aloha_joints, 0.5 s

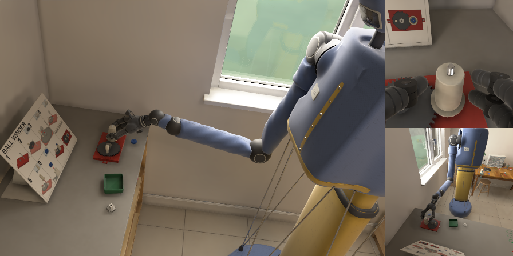R joints 9 1 9 93 8 -47 88, 912 -403 82, 79 -22 -57, -27 -96 0, 55, tips 0 -40 177, 15 38 178, -15 38 178. Torso joints 885. Base. Camera 724 1002 1237, -11 -78 -61, -99 3 14
[0.159, 0.018, 0.155, 1.629, 0.144, -0.824, 1.528, 0.36, 0.000, -0.040, 0.177, 0.015, 0.038, 0.178, -0.015, 0.038, 0.178, 0.885, 0.000, 0.000, 0.000]

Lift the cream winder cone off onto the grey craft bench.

[0.159, 0.018, 0.155, 1.628, 0.143, -0.824, 1.528, 0.25, 0.000, -0.031, 0.177, 0.015, 0.029, 0.178, -0.015, 0.029, 0.178, 0.885, 0.000, 0.000, 0.000]
